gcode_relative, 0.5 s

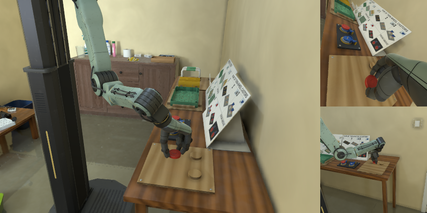R 494 -283 880, 1 0 -100, 77 64 0, 42, tips 20 24 149, 30 85 149, 7 86 150, -14 49 74. Base. Camera 515 -1022 1363, -10 92 -38, 99 11 1

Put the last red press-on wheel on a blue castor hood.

G91 G1 X-9.8 Y119.1 Z7.1 A0.0 B0.0 C0.0 S27.4
M100 (ring) 0.0 1.3 -3.4
